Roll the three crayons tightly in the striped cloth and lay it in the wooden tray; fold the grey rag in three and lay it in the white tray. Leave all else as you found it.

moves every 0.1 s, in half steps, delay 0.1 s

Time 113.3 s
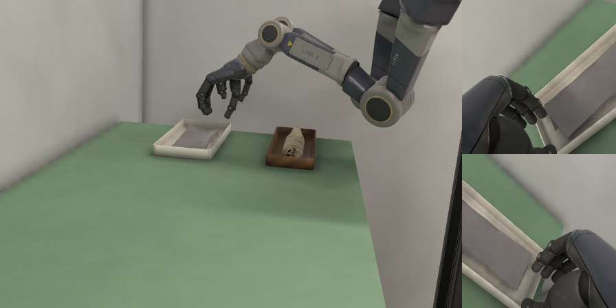C516 R506571653489599502401489503034t515522624i521571625m504571625r488572621l472574609e600559625 L497570596489599503596511473034t515478625i521429625m504428626r487428622l472426609e590552547

R545472500500498496500 L541472483e514502500
R522486501 L521486489498500497500e509498506
R507494500
hold
hold
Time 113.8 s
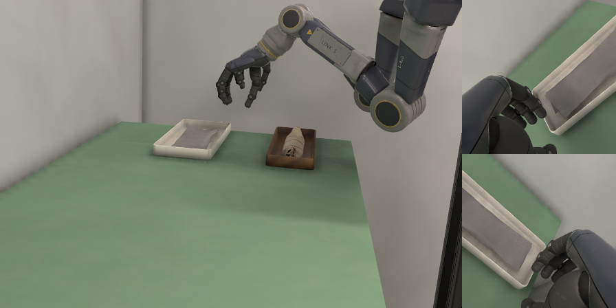C516 R518562654492600501400492503034t515522624i521571625m504571625r488572621l472574609e601559625 L509562592492600502596508473034t515477625i521429625m504428626r487428622l472426609e594553545

hold
L502498499
L502498499
hold
hold
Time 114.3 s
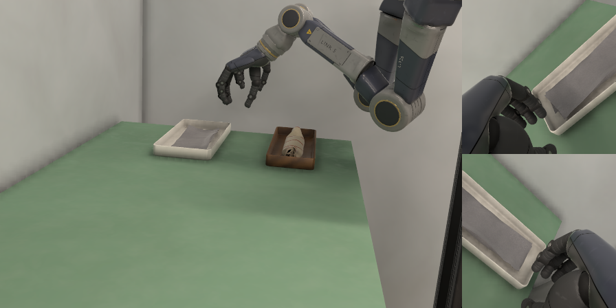C516 R518562654492600501400492503034t515522624i521571625m504571625r488572621l472574609e601559625 L509562592492600501596508473034t515477625i521429625m504428626r487428622l472426609e593553545

hold
hold
hold
hold
hold
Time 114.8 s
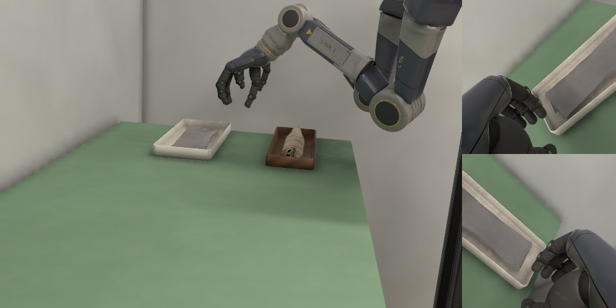C516 R518562654492600501400492503034t515522624i521571625m504571625r488572621l472574609e601559625 L509562592492600501596508473034t515477625i521429625m504428626r487428622l472426609e593553545

done
